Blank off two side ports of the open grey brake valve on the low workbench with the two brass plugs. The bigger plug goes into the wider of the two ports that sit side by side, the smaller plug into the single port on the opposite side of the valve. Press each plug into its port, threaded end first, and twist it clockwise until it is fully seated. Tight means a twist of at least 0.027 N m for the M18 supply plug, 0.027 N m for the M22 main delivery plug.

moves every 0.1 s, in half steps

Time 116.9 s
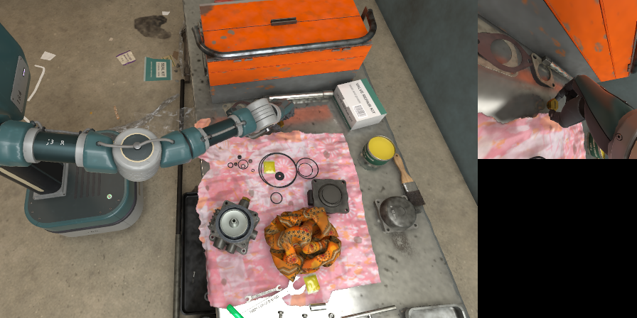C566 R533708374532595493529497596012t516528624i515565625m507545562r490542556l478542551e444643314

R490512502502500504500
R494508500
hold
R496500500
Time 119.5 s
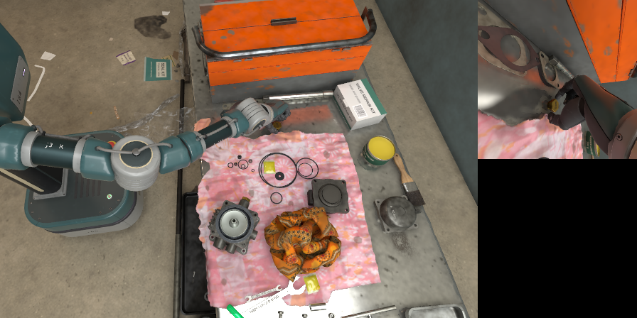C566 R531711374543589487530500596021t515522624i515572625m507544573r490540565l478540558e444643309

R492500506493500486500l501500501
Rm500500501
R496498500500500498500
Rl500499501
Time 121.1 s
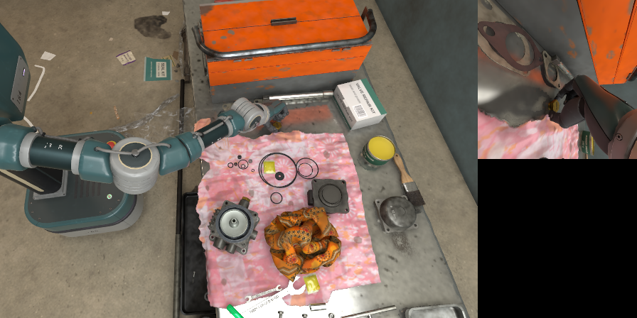C566 R531711374546587486530500596012t515527624i515564625m507544570r490540563l479539557e444642307

Ri502487496m500500497r500500497l500500498
Rm500500497r500500497l500500498
hold
R496492500t501513497m500500497r500501497l501501498
R496484500
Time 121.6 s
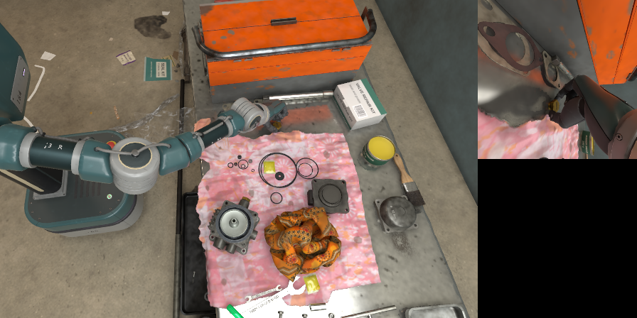C566 R531711374546587486530500596012t515527624i515564625m507544566r490540559l479540554e444642307

R498476500m500500497r500501498l500501498e504484496
R498476500e504482496
R498480502
R498484502m500501499r499501499l500501499
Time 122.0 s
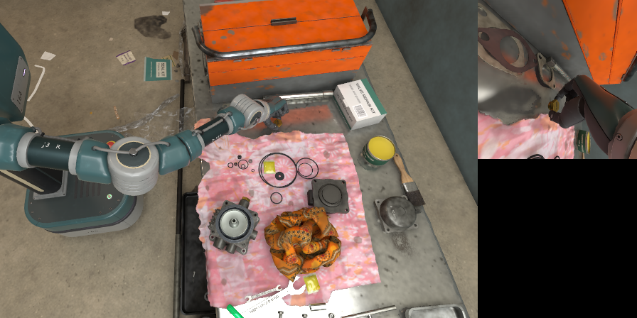C566 R531707374547587486530500596012t515527624i515564625m507544564r490541557l479541552e445639306

hold
hold
Rr500501499l500500499
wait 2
Re496520502
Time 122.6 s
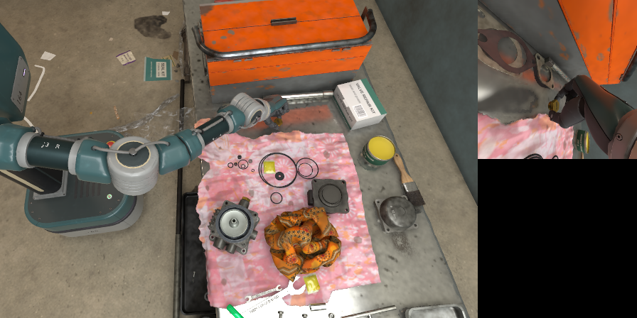C566 R531706374546587486530500596012t515527624i515564625m507545563r490543556l478542551e445638305

Re490534498
Re488542501
R498498498e488542503
Re488542507
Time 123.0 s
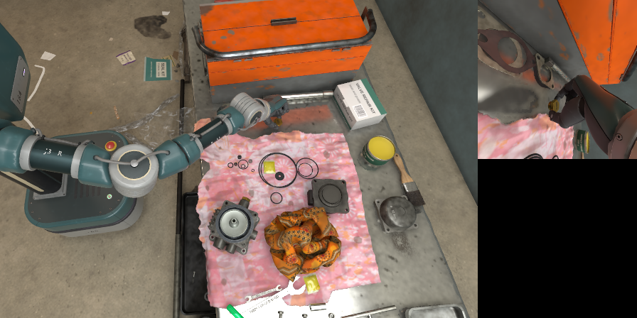C566 R531706374546587486529500596012t515527624i515564625m507545563r490543556l478542551e443646305

Re486542509
Re487542515
R498500500e485540517
Re485536519
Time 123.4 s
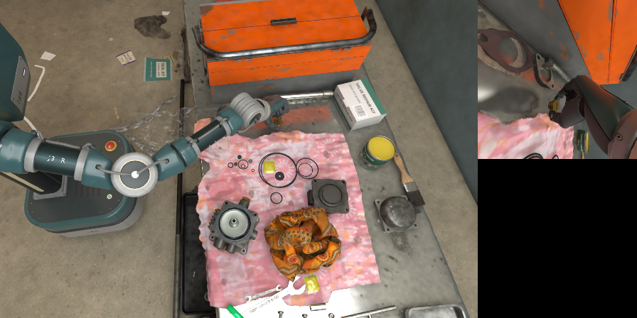C566 R531705374546587486529500596012t515527624i515564625m507545563r490543556l478542551e440654307

Re485536521
Re485534523
R498500500e483532527
R496488496e487524519
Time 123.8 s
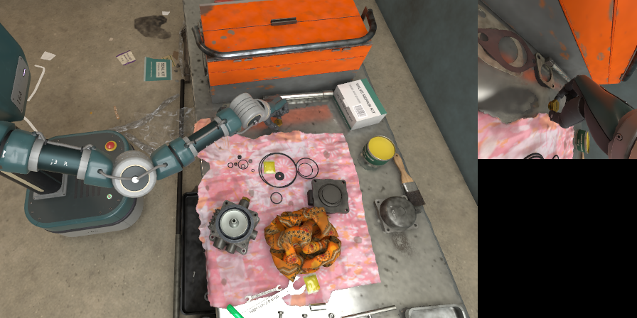C566 R531706375547587486529500596012t515527624i515564625m507545563r490543556l478542551e437662311

R492466490
R485444473502502500500
R475432445506506502500
R465434424512510505500
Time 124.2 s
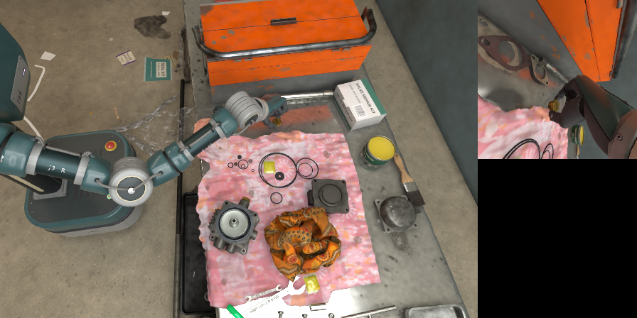C566 R528696368546588487531498595012t515527624i515564625m507545563r490543556l478542551e435664304

R458442412518512507500
R456452406520514507500
R456460402522516509500
R453466400525518511500
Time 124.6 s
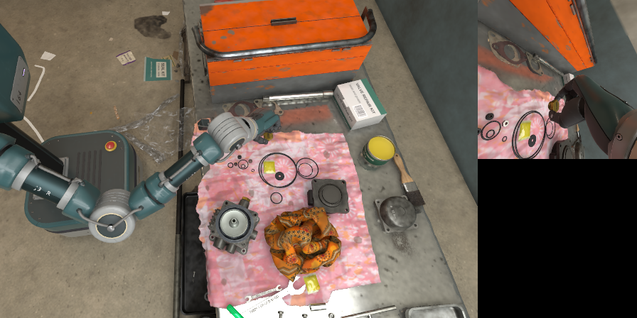C566 R519686349541591495541486590012t515527624i515564625m507545563r490543556l478542551e427667284

R453470398527518511500
R453474398529518511500
R453476398529520511500t502514496
R453480398529520511500
